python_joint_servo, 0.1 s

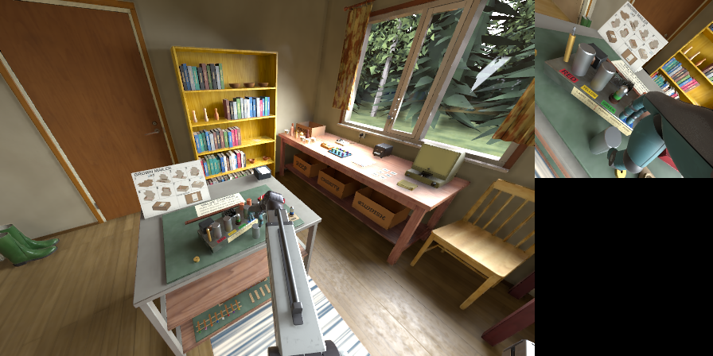R joints 34 93 50 25 -65 -44, 597 -272 122, 0 0 -100, 100 9 0, 53, tips 15 14 122, 24 81 123, 6 82 123, -9 32 78, -18 32 70. Torso joints 588. Base. Camera 24 114 797, 67 -54 -51, -63 -78 0
arm.servo_j([0.596, 1.625, 0.050, 0.432, -1.131, -0.772])
arm.gripper.move(0.053)
arm.move_thumb(0.015, 0.014, 0.122)
arm.move_index(0.024, 0.081, 0.123)
arm.move_middle(0.006, 0.082, 0.123)
arm.move_ring(-0.009, 0.032, 0.078)
arm.move_little(-0.018, 0.032, 0.070)
torso.move(0.588)
base.move(0.000, 0.000, 0.000)

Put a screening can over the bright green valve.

arm.servo_j([0.596, 1.593, 0.048, 0.439, -1.102, -0.787])
arm.gripper.move(0.052)
arm.move_middle(0.006, 0.081, 0.123)
arm.move_ring(-0.009, 0.031, 0.077)
arm.move_little(-0.017, 0.033, 0.070)
